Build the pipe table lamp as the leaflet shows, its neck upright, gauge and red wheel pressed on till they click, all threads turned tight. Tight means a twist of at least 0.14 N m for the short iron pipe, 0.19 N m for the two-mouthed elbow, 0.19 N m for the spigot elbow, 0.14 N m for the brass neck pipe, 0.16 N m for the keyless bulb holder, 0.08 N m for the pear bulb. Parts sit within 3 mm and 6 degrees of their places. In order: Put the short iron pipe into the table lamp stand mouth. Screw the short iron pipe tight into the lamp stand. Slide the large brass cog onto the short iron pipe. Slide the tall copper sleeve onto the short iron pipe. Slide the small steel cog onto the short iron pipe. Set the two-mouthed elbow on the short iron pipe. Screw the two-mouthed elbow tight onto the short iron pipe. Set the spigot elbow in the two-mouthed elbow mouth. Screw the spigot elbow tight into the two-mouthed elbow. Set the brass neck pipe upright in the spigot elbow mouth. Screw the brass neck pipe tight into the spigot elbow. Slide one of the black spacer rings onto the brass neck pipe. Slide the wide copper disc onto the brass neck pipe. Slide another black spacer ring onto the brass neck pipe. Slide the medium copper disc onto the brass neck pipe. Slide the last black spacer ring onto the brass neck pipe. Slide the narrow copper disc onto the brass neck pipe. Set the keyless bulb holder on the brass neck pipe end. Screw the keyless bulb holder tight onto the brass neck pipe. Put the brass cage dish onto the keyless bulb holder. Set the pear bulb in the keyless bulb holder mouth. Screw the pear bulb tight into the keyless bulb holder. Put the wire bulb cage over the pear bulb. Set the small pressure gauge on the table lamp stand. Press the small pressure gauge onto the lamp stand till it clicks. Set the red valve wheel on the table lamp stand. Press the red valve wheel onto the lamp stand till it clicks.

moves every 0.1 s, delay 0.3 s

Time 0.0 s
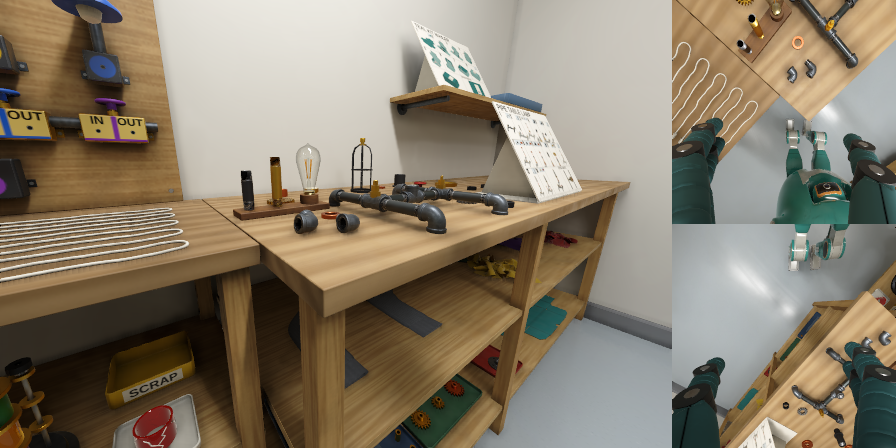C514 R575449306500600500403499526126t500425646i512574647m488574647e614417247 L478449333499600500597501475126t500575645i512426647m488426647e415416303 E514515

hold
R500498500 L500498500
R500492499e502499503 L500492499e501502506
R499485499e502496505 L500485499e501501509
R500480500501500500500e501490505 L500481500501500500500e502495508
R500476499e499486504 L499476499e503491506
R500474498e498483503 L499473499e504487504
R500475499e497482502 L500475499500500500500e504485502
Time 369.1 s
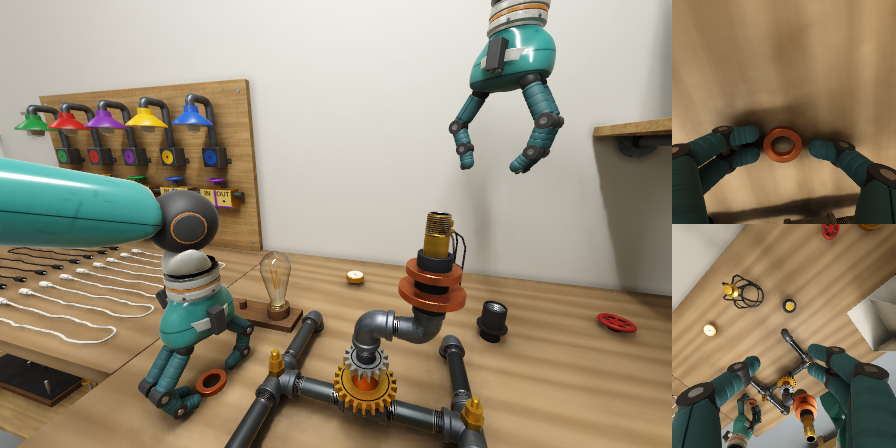C515 R555503341499600500558500419051t500465646i512534647m488534647e598455281 L457578321500600500552500586045t500532630i512469631m488470631e406496273 E496516

Lt500496500i500505500m500505500
Li500505500m500502500
Lt500503500i500505500m500500499
Lt500501499i500501499m500502499
Lt500497498i500501499m500503499
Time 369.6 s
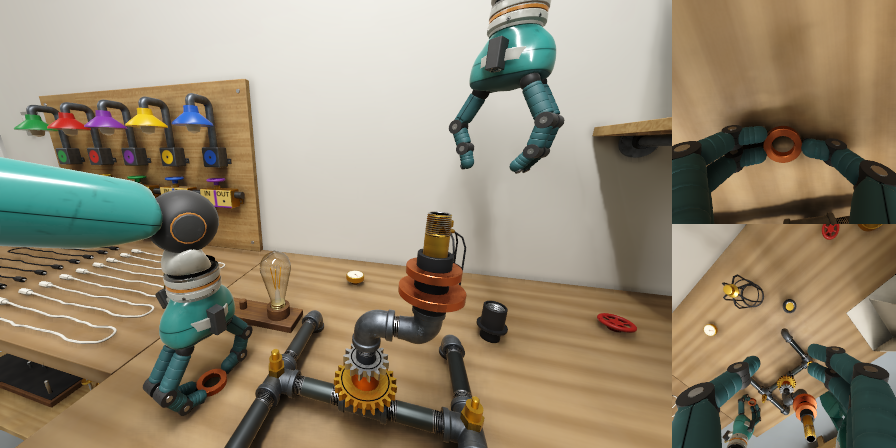C515 R555503341499600500558501419051t500465646i512534647m488534647e598454281 L457578321500600500552500586032t500526630i512476631m488476631e406496273 E496516

Lm500503499
Lt500498499i500499500m500501500
Lt500498500i500501500m500503500
Li500502499
Lt500497499m500504499
hold
Lt500496499i500502500
L500500500m500504499
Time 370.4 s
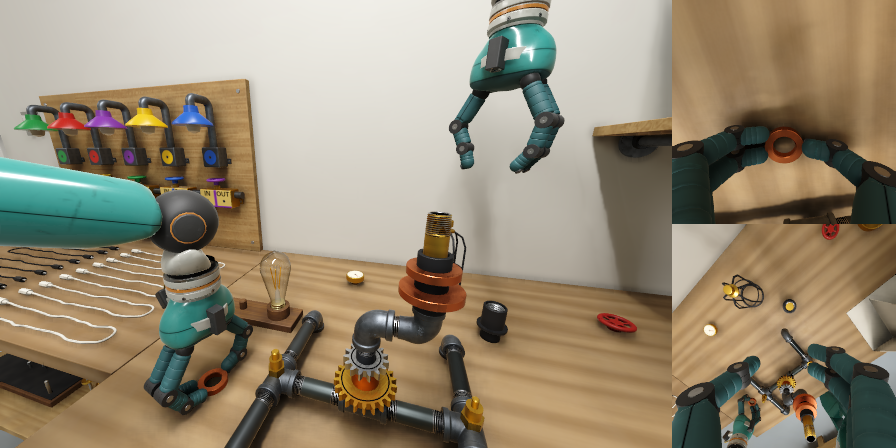C515 R555503341499600500558501419051t500465646i512534647m488534647e598454281 L457578321500600500552500586031t500526629i512479630m488477631e406496273 E496516

L500496500t500496499m500505498
L500493500i500502499
L500491500t500496498i500503499m500505498
L500490500t500495498
L500490500
L500490500
L500491500
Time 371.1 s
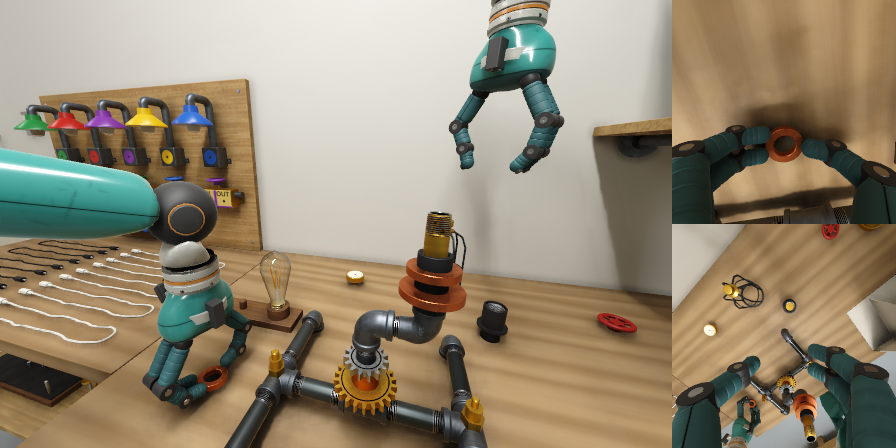C515 R555503341499600500558501419051t500465646i512534647m488534647e598454281 L457575321500600500552500586030t500525630i512479630m488478630e405494273 E496516

L500491500
hold
hold
L500500500
hold
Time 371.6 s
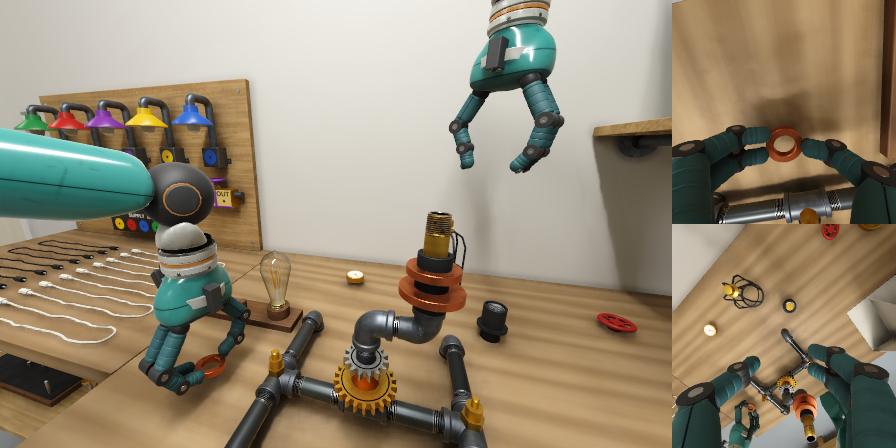C515 R555503341499600500558501419051t500465646i512534647m488534647e598454281 L457570321500600500552500586030t500525630i512479630m488478630e404492273 E496516

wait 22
L503491500500498500500
L506481499500496500500
L510471499501493500500
L514466498501491501500
L518460497500488501500i500502500m500506498
L520458496500486501500t500494498
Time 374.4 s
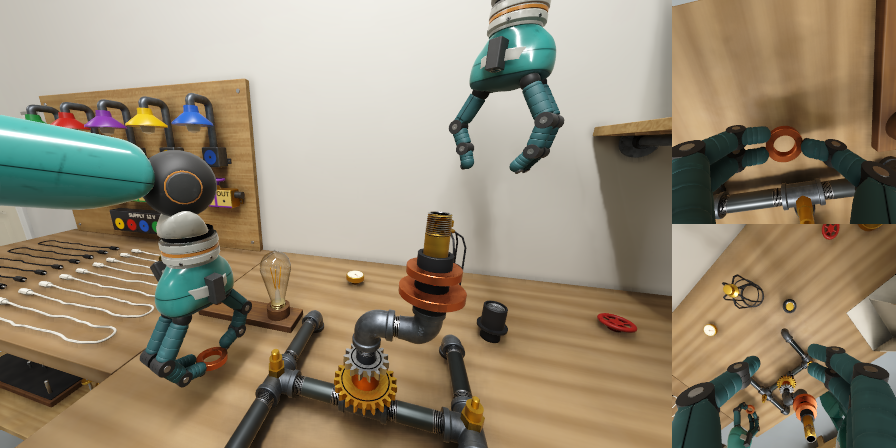C515 R555503341499600500558501419051t500465646i512534647m488534647e598454281 L459566321500600500549500587030t500525630i512479630m488478630e404490273 E496516

L522457497501485501500i500503499m500507497e511477508
L523459496501484500500i500503499e513477508
L525461495501483500500t500494497
L527463494501482501500
L528466493502482501500
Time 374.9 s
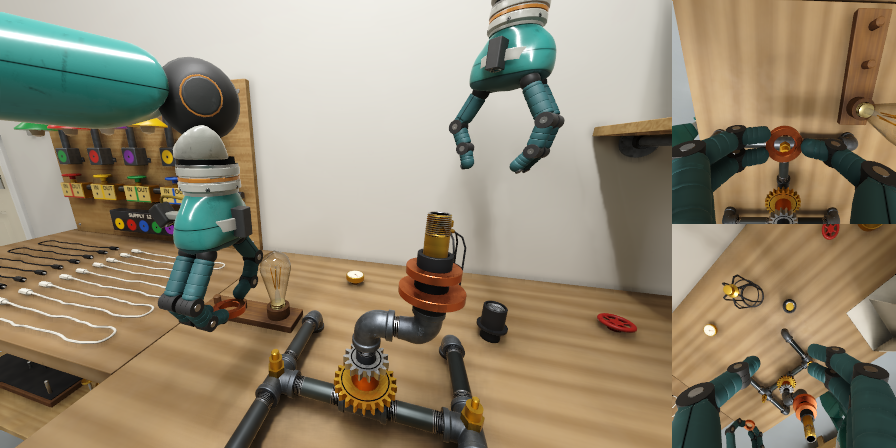C515 R555503341499600500558501419051t500465646i512534647m488534647e598454281 L468545320498600502528498596030t500525630i512479631m488478631e408480276 E496516

L528468493502483500500
L529470493501483500500
L531470493501482500500
L533471492502482500500
L534473492502483500500
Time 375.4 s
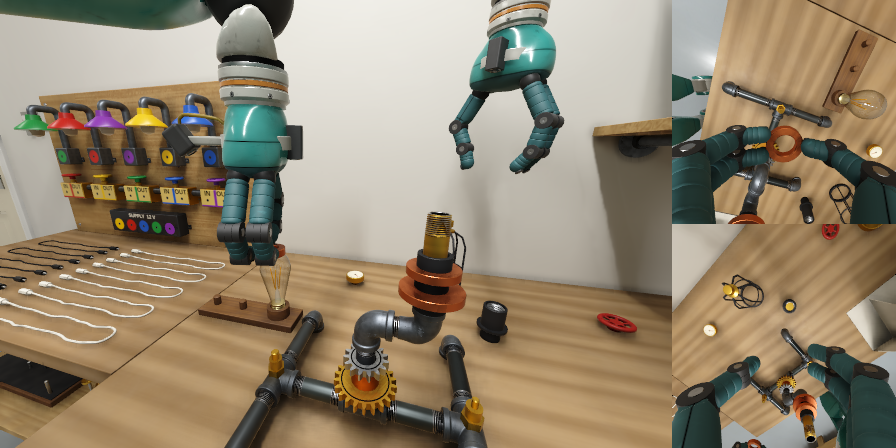C515 R555503341499600500558500419051t500465646i512534647m488534647e598454281 L483525316497600505496495600029t500525630i512479631m488478630e418470281 E496516

L535474493502483500500
L537474494502483500500e536480501
L540475494502483500500e540479499
L542478495502484499500
L540485496502486499500
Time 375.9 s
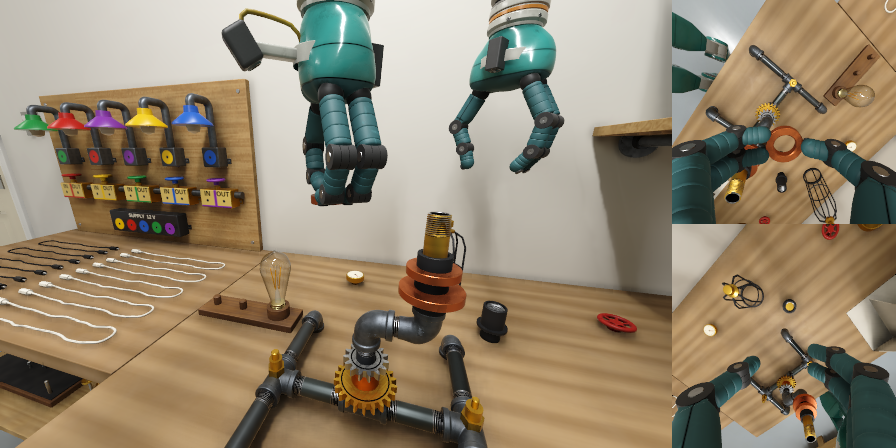C515 R555503341499600500558501419051t500465646i512534647m488534647e598454281 L500510312495600507463492593029t500525630i512479631m488478630e434461283 E496516

L536493496502489500500
L528507497502491500500
L519517499502493499500
L509520500501495499500
L503517500501497500500
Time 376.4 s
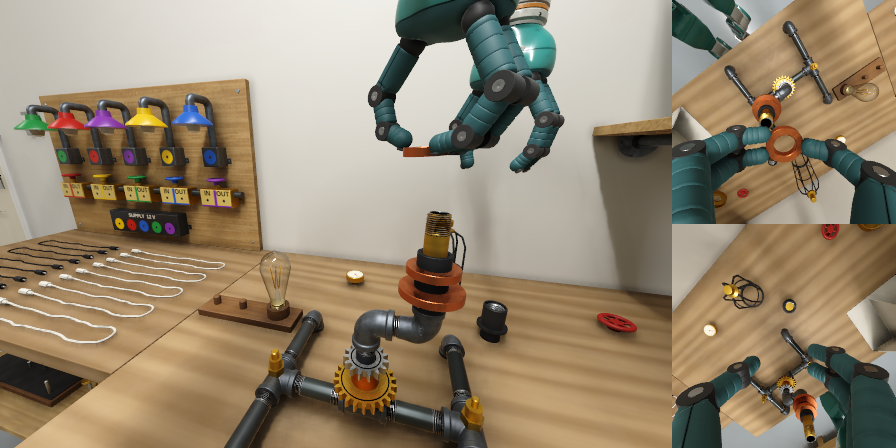C515 R555502341499600500558501419051t500465646i512534647m488534647e598454281 L522500310493599508439489579029t500525630i512479631m488478630e456453282 E496516

L501509500501498500500
hold
L500500500
hold
hold
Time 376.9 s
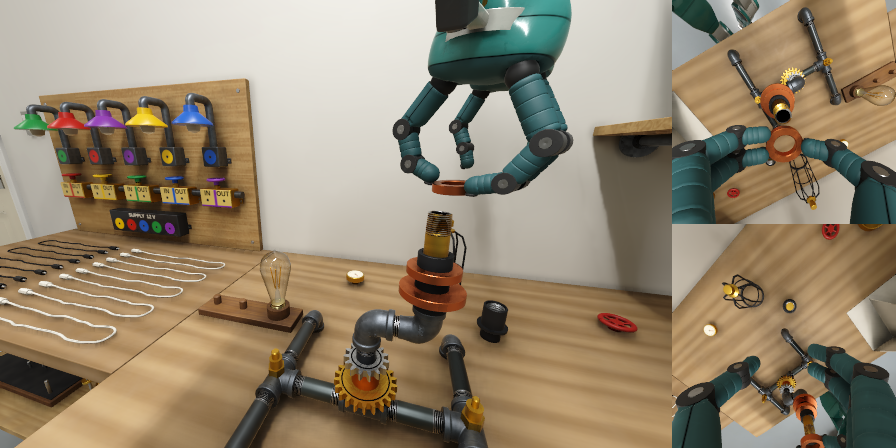C515 R555503341499600500558501419051t500465646i512534647m488534647e598454281 L527508309492599510432487573029t500525630i512479631m488478630e461457281 E496516

hold
L495503495498500501500
L491506491497500503500
L490507491498500503500
L491506493498500503500
L495504496
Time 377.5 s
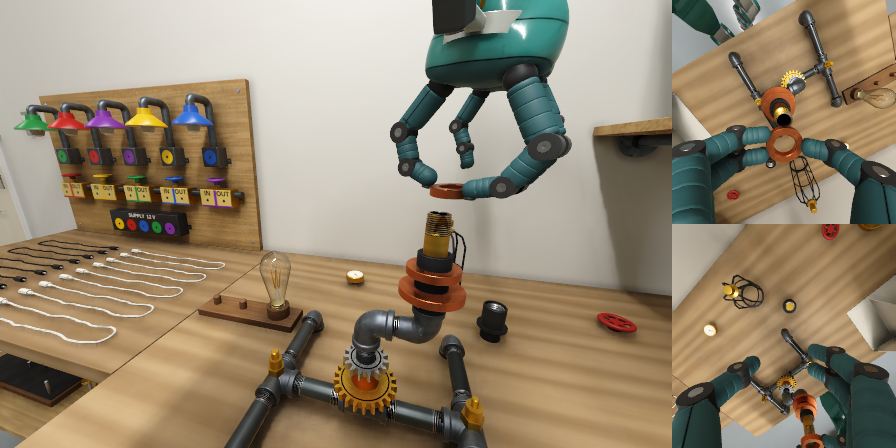C515 R555502341499600500558501419051t500465646i512534647m488534647e598454281 L526509308491599508432488573029t500525630i512479631m488478630e460458282 E496516

hold
hold
L500500500
hold
L500503499
L500506499
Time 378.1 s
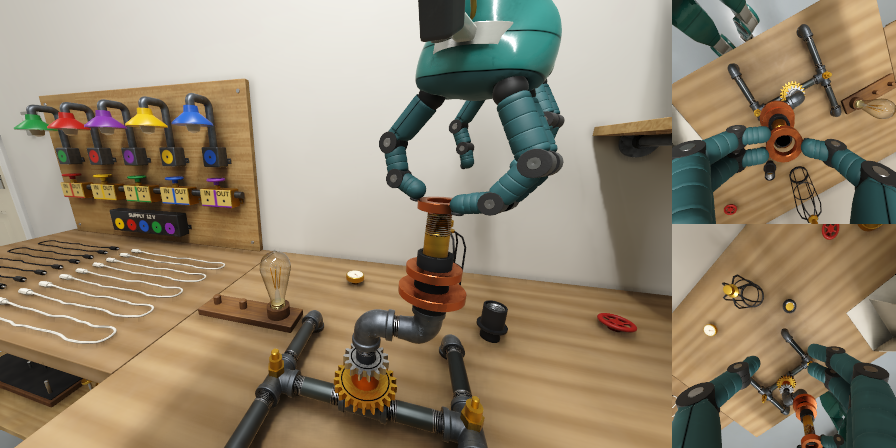C515 R555502341499600500558501419051t500465646i512534647m488534647e598454281 L523512305488599506433487573029t500525630i512479631m488478630e458459282 E496516

L500505500
L500502500
hold
hold
L500507500
L500514500499500500500e500504500
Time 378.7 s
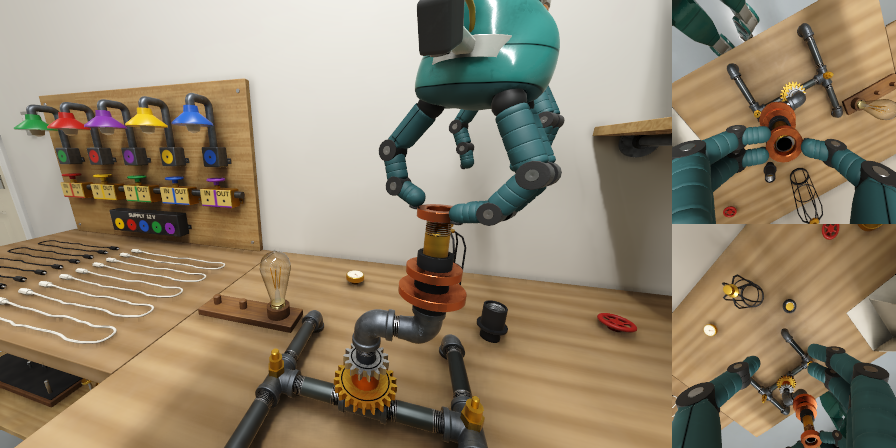C515 R555502341499600500558501419051t500465646i512534647m488534647e598454281 L523513305488599506433487573029t500525630i512479631m488478630e458460282 E496516

L500515499
L500512500499500500500
L500511500
L500508500t500495498i500502500m500505498
Lt500498499i500501500m500502499
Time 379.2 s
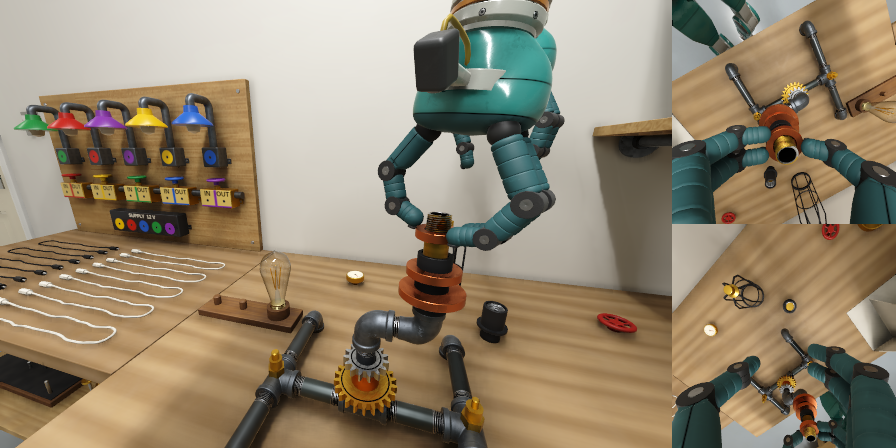C515 R555503341499600500558501419051t500465646i512534647m488534647e598454281 L523519305488599505433488573029t500525630i512479631m488478630e458462282 E496516

L500501500t500501500i500499500m500499500
Lt500502500i500498500m500498500
Lt500504500i500496500m500496500
Lt500505500i500494500m500495500
Li500493500m500494500
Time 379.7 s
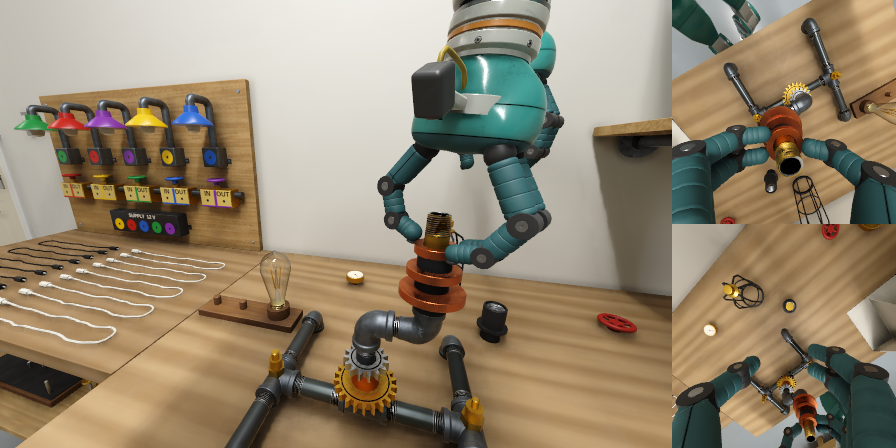C515 R555503341499600500558501419051t500465646i512534647m488534647e598454281 L523522305488599505433488573030t500526630i512479631m488478631e458464283 E496516

Lm500496500
hold
hold
hold
Lt500500499
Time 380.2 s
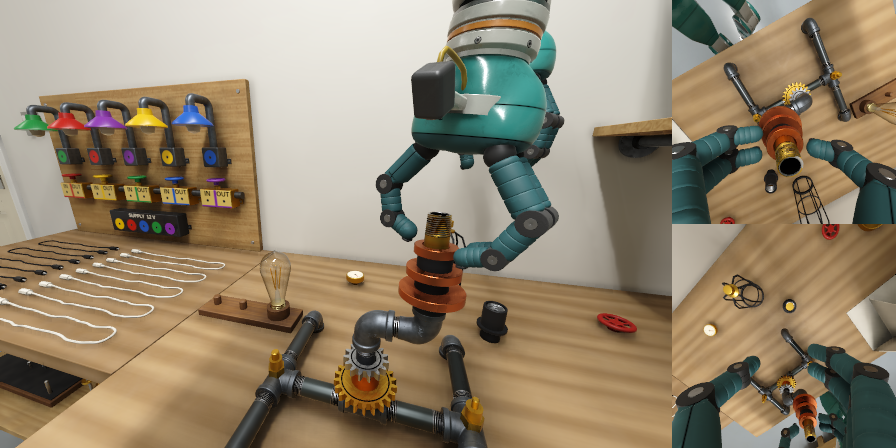C515 R555503341499600500558501419051t500465646i512534647m488534647e598455281 L523522305488599505433488573043t500531630i512471631m488471631e458464283 E496516

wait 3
R503509501500497500500 L500489500
R507521502500494500500 L500476500
R512534502500489500500 L500464500
R515543503500484500500 L499458499t500503501i500496501m500496501
R517549504500480500500 L493459497500499500500t500506507i500488512m500488512e494474496
R517552504500477500500 L485466496500498499500t500512515i500489514m500489515e484471496
R516551504500477500500 L472479493499497498500t500511514e468480499
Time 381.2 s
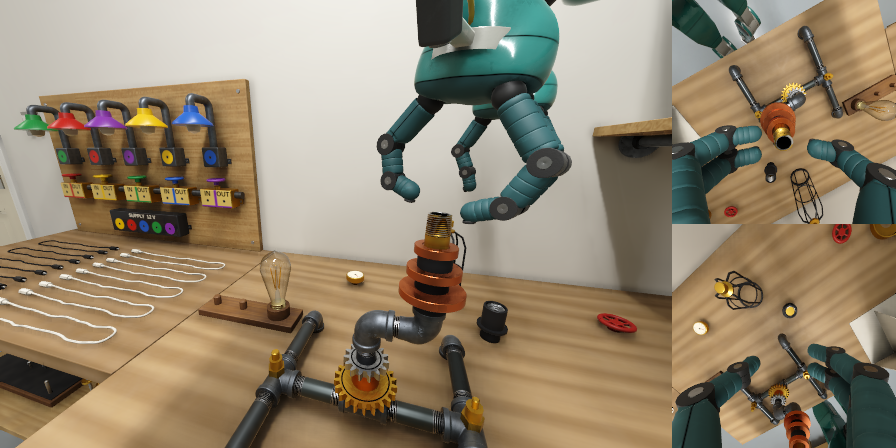C515 R559514342499600500568500427051t500465646i512534647m488534647e600459280 L523510305488599505433488573044t500531629i512471631m488471631e458459282 E496516

R514550504501478501500 L461491489499497498500i500496505m500496505e455492501
R509547502500481501500 L452501486499496497500m500498502e445501501
R505540501500485500500 L448504485499495497500
R502529501501491500500 L446506484499495497500
R501520500501494500500 L445506484498495497500
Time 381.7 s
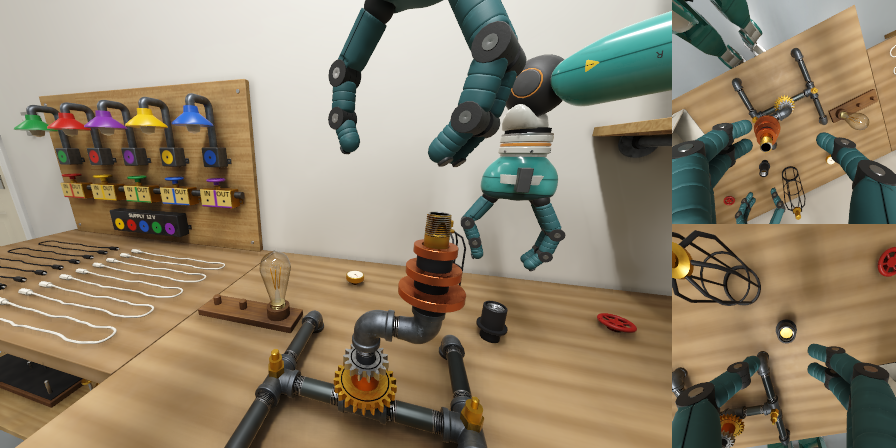C515 R567541344499600500592501460051t500465646i512534647m488534647e604472280 L509498301491599504429491570071t500545646i512457646m488457646e445449281 E496516

R501511500 L444506484498495497500
R500504500 L445506485498495497500e443505476
L449506485499496497500
L454506487499497498500
L466504490499498499500
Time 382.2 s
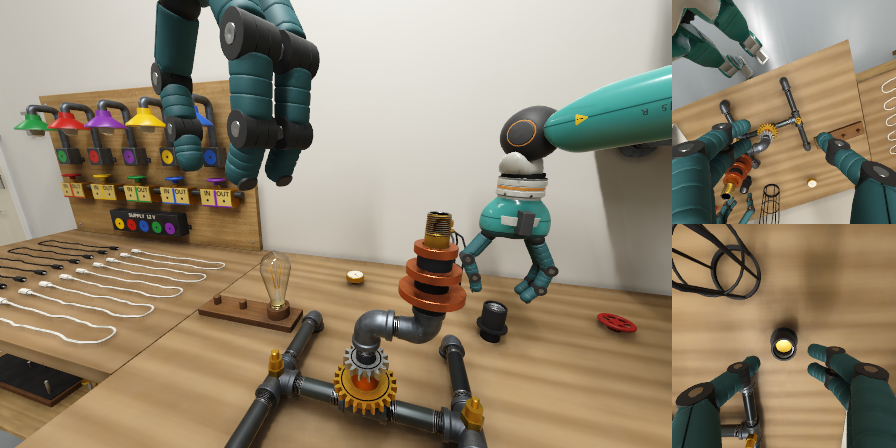C515 R568553344499600500596501473051t500465646i512534647m488534647e603479280 L479501292497600502423497563072t500545645i512456646m488456646e412453276 E496516

L477502493499498500500
L488501497
hold
hold
hold
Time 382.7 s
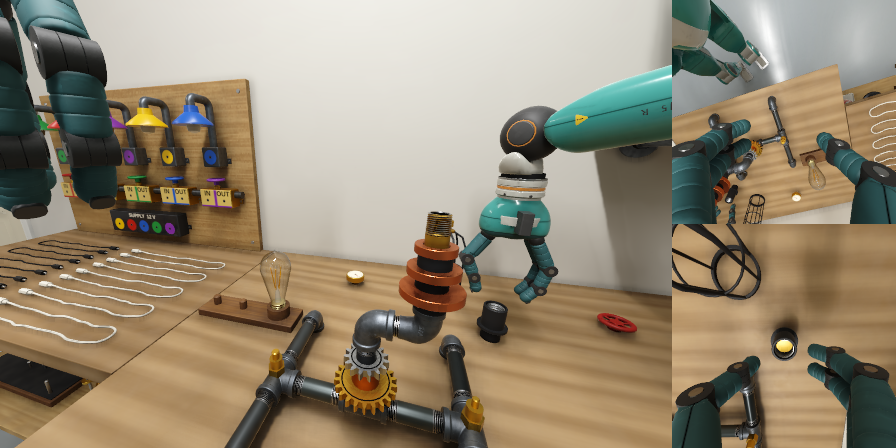C515 R568553344499600500596501473051t500465646i512534647m488534647e603479280 L460503287500600500419500559072t500545645i512456646m488456646e390455263 E496516

hold
hold
R500499499
hold
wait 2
R499508502
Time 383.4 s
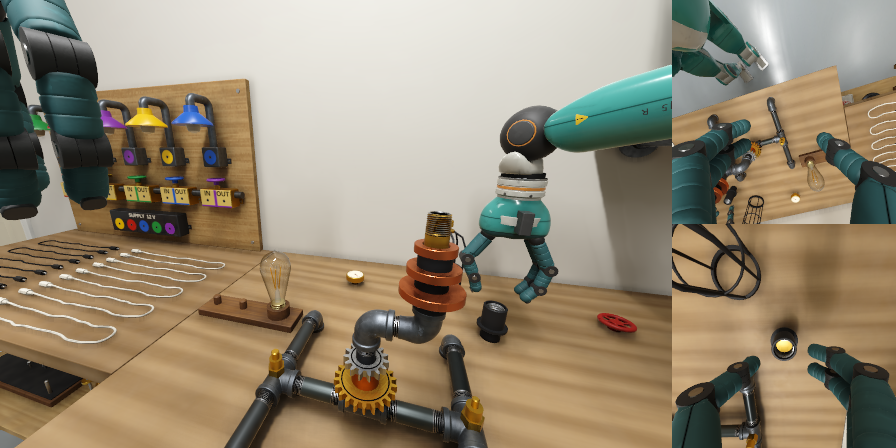C515 R568553344499600500596501473051t500465646i512534647m488534647e604479280 L460503287500600500420500559072t500545645i512456646m488456646e390455262 E496516

R499516503500500499500
R499521502
R499520501
R501517500
R500512500
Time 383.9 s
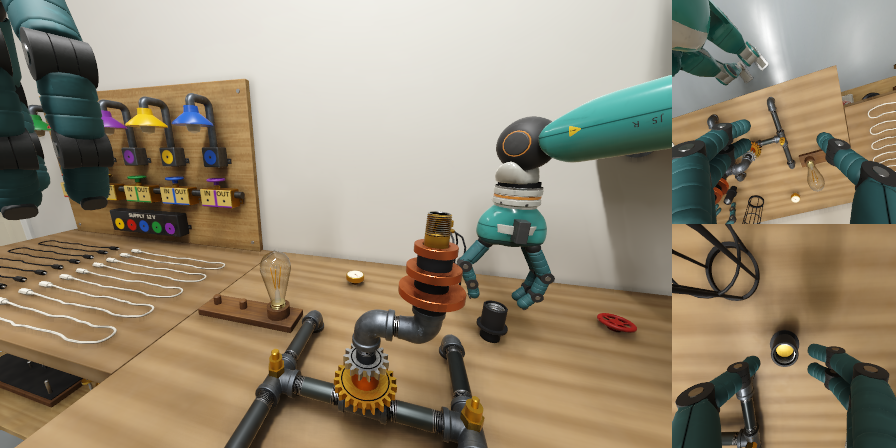C515 R568557344500600500596500473051t500465646i512534647m488534647e602481280 L460503287500600500420500559072t500545645i512456646m488456646e390455263 E496516

hold
R500502500
hold
hold
hold
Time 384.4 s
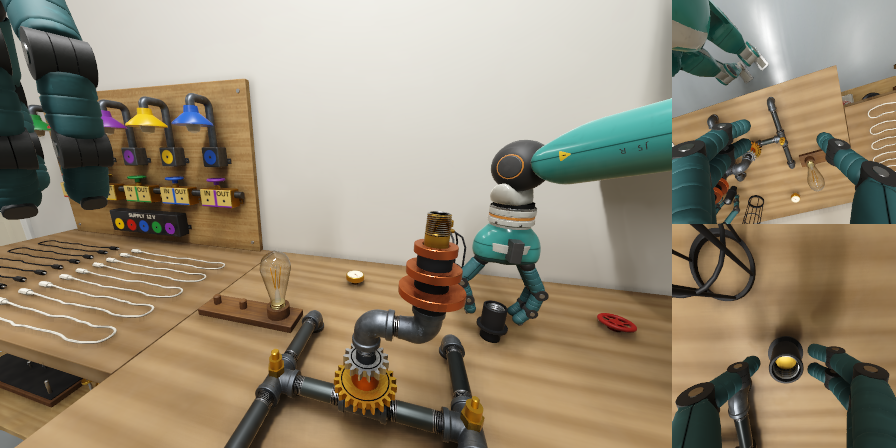C515 R568564344500600500596500473051t500465646i512534647m488534647e601485281 L460503287500600500420500559072t500545645i512456646m488456646e390455263 E496516

Rt500504500i500495500m500496500
Rt500505500m500495500
Rt500505500i500495500m500495500
Rt500505500i500495500m500495500
Rt500505500i500494500m500495500
Rt500506500i500494500m500495500
Rt500505500i500494500m500495500
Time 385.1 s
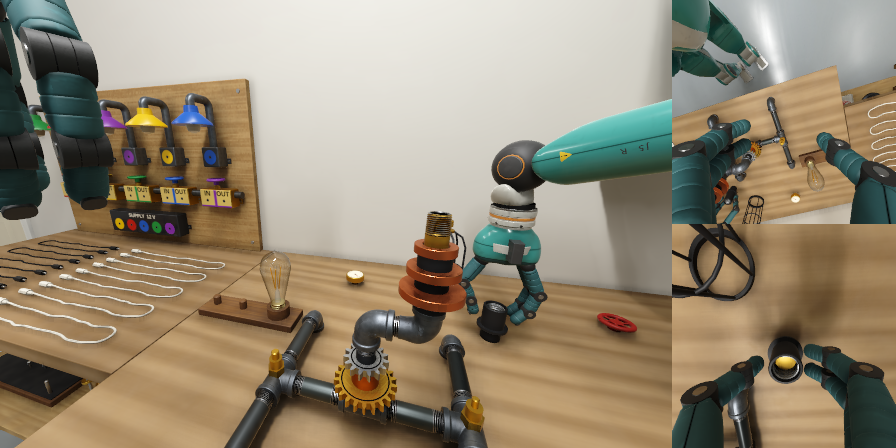C515 R568564344500600500596500473042t500470646i512529647m488529647e601485281 L460503287500600500420500559072t500545645i512456646m488456646e390455263 E496516

Rt500506500i500494500m500495500
Rt500506500i500494500m500495500
Rt500504499i500497499m500497499
Rt500512495i500491496m500491496
Rt500520491i500485494m500485494
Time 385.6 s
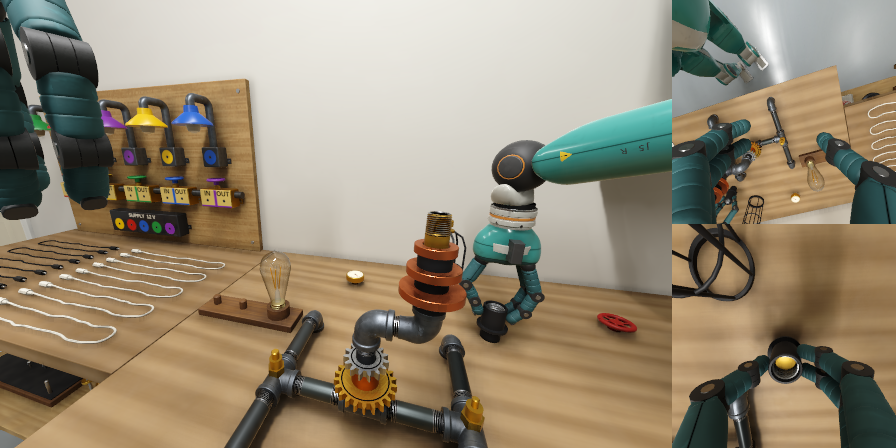C515 R568564344500600500596500473028t500477646i512521647m488523647e601485281 L460503287500600500420500559072t500545645i512456646m488456646e390455263 E496516

Rt500521491i500484494m500483494
Rt500521491i500484494
Rm500483494
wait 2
Lt500502501i500498501m500498501
Lt500509502i500491502m500491502
Lt500519502i500481502m500481502
Lt500522501i500475500m500476500
Lt500518499i500479498m500479498
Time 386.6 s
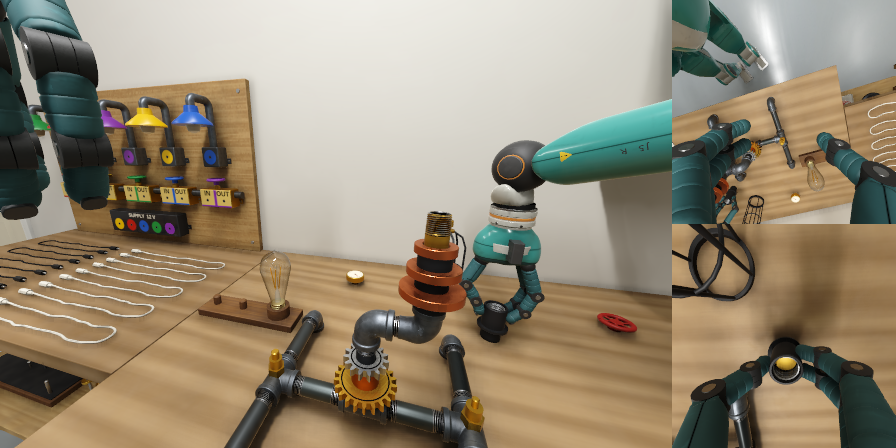C515 R568564344500600500596500473025t500479645i512520646m488522646e601485281 L460503287500600500420500559073t500545646i512455646m488456647e390455262 E496516

Lt500512498
Lt500507498
hold
hold
R500493499
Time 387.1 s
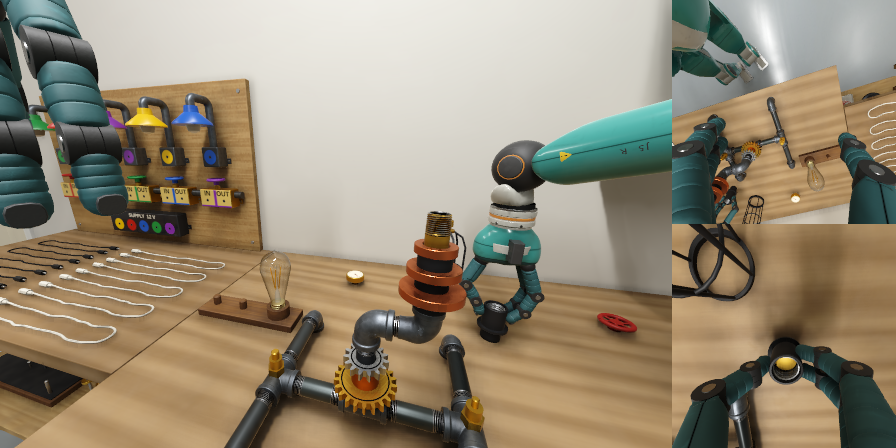C515 R568564344500600500596500473025t500479645i512520646m488522646e601485281 L460503287500600500420500559126t500571647i512427647m488427647e390455262 E496516

R499485499
R497474496500496500500
R494465490500489500500
R489456483500480500500
R484452477500471500500
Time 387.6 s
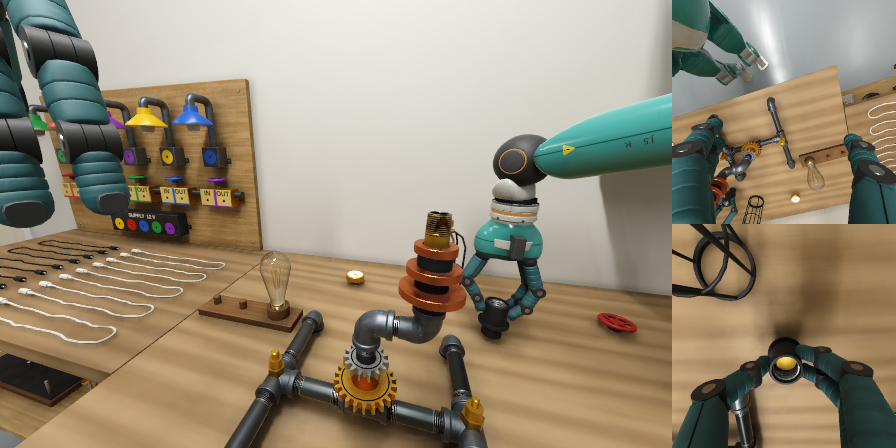C515 R568561344500600500596500473025t500479645i512520646m488522646e601483280 L460503287500600500420500559126t500576645i512426647m488426647e390455262 E496516

R481451473500464499500
R480452472500460499500
R479452472500457500500
R479453472500455500500e503475495
R477454471500455499500
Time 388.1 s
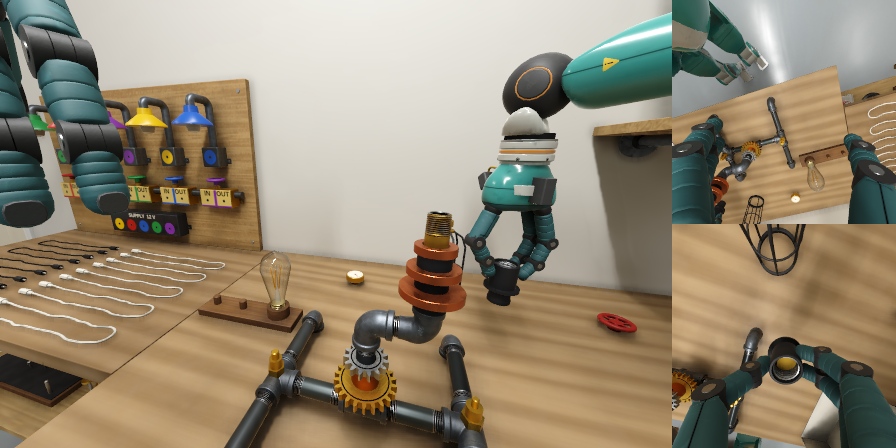C515 R561538335501600501599499515025t500479645i512520646m488522646e608471277 L460503287500600500420500559126t500576645i512426647m488426647e390455262 E496516

R474456471500456498500
R469458471500459499500
R467462471500463499500
R469469474500469499500
R472476478500476499500
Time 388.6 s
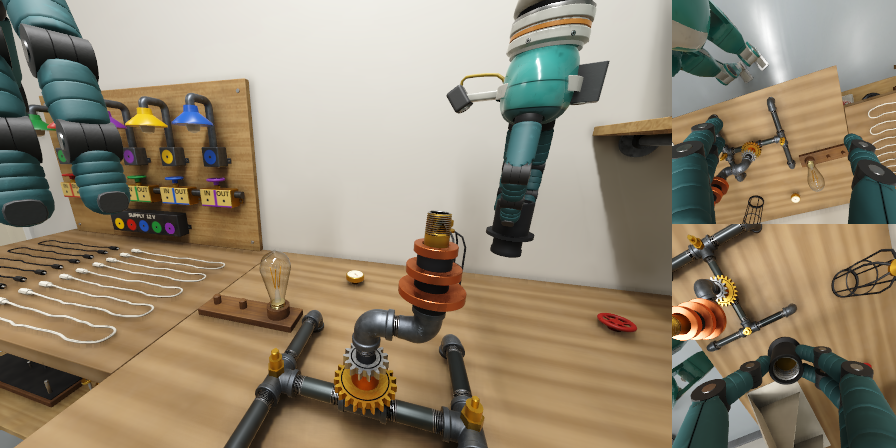C515 R548512319501600503556497583025t500479645i512520646m488522646e609458275 L460503287500600500420500559126t500576645i512426647m488426647e390455263 E496516

R477483483500485499500
R483488488500491500500
R491495494
hold
R500500500
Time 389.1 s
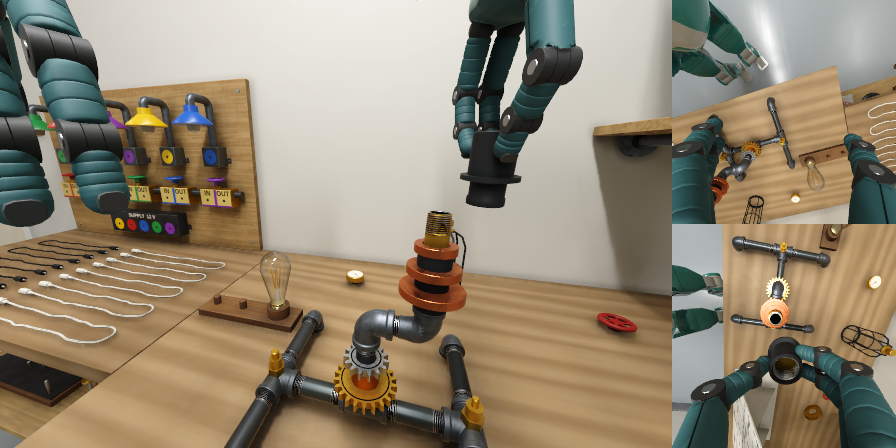C515 R532497306501600505507495600025t500479645i512520646m488522646e601451278 L460503287500600500420500559126t500576645i512426647m488426647e390455263 E496516

hold
R499500500499500500500
R493502501e494498502
R486505502498500500500
R483506502497500501500
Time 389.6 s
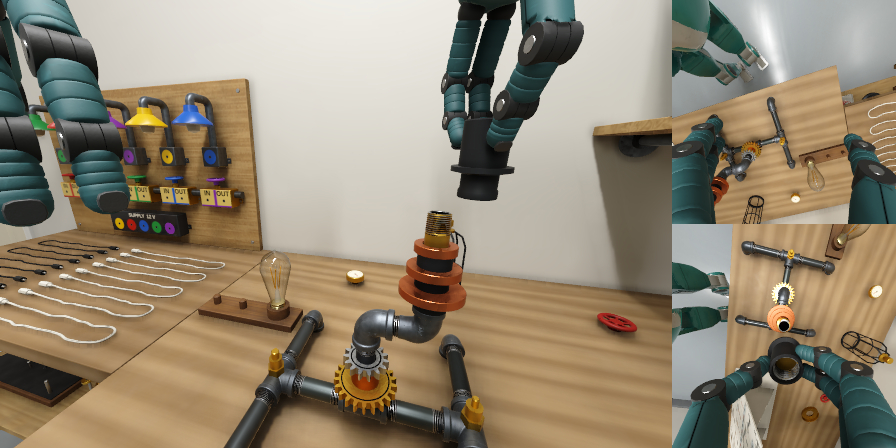C515 R530496305500600504504496600025t500479645i512520646m488522646e599451279 L460503287500600500420500559126t500576645i512426647m488426647e390455263 E496516

R485507502497500501500
R491503501
hold
hold
hold
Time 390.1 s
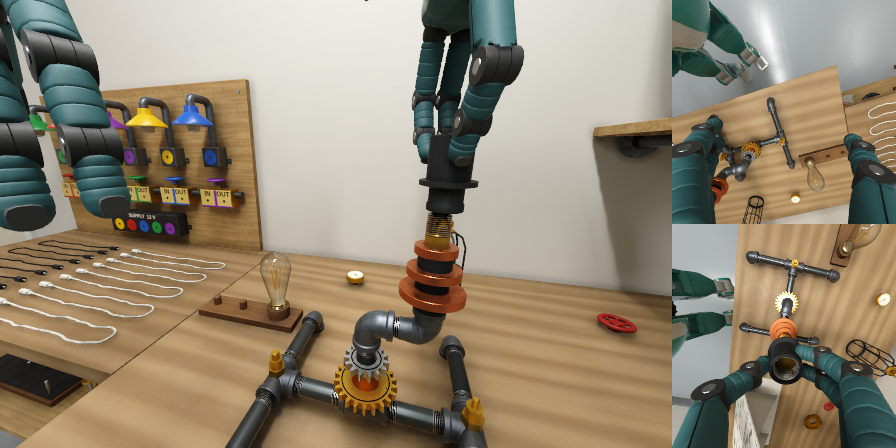C515 R523499306500600500504500600025t500479645i512520646m488522646e594452282 L460503287500600500420500559126t500576645i512426647m488426647e390455262 E496516

R501503500
R501506500
R500505500
hold
hold
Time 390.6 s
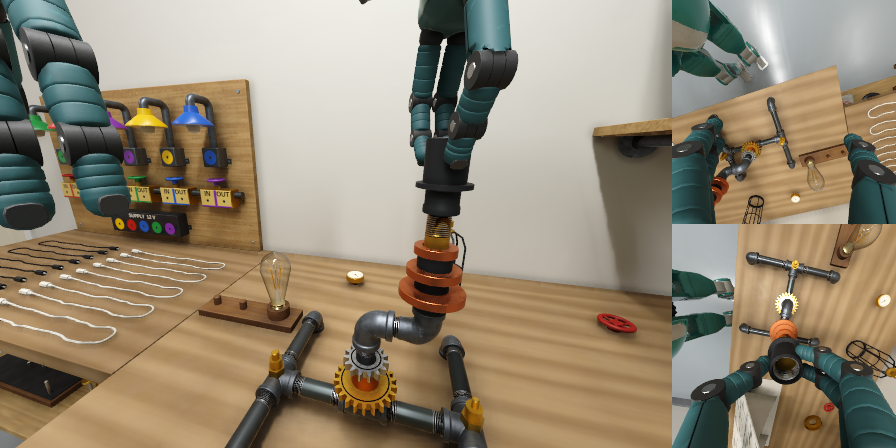C515 R523500305500600500503500600025t500479645i512520646m488522646e593452282 L460503287500600500420500559126t500576645i512426647m488426647e390455262 E496516

R500501500501521500500
R500501500501543500500
R501501500500552500500
R501501500500552500500e500491498
R501501500500552499500
R501501500500552500500
